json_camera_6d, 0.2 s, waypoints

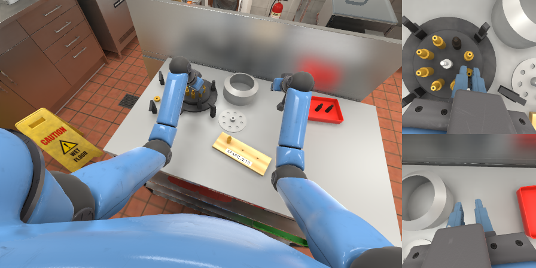R 343 -215 804, 6 -21 98, 100 7 -5, 24. L -7 -211 849, 30 12 94, 78 54 -32, 11. Base. Camera 1606, 0 -51 -86
{"right": {"position": [0.343, -0.215, 0.804], "rotation": [0.062, -0.974, -0.216, 0.996, 0.074, -0.050], "gripper": 0.024}, "left": {"position": [-0.007, -0.211, 0.849], "rotation": [0.546, -0.835, -0.066, 0.781, 0.536, -0.321], "gripper": 0.011}, "base": [0.000, 0.000, 0.000]}

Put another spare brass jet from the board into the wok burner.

{"right": {"position": [0.343, -0.215, 0.805], "rotation": [0.061, -0.975, -0.214, 0.996, 0.073, -0.050], "gripper": 0.024}, "left": {"position": [-0.007, -0.212, 0.850], "rotation": [0.546, -0.836, -0.058, 0.781, 0.533, -0.326], "gripper": 0.024}, "base": [0.000, 0.000, 0.000]}
